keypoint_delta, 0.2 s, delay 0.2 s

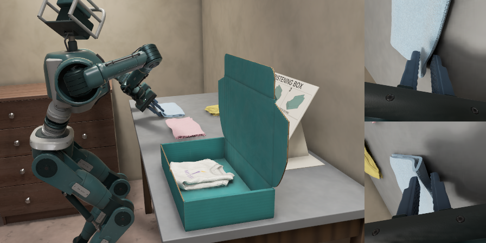R -133 471 1725, 69 71 15, -69 71 -16, 18. L -177 472 1920, 70 70 16, -68 71 -15, 18. Base. Camera 497, -1 29 96, 100 4 0

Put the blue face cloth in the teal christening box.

R486491497500501500501501500 L494496499500500500500500500 B500500500
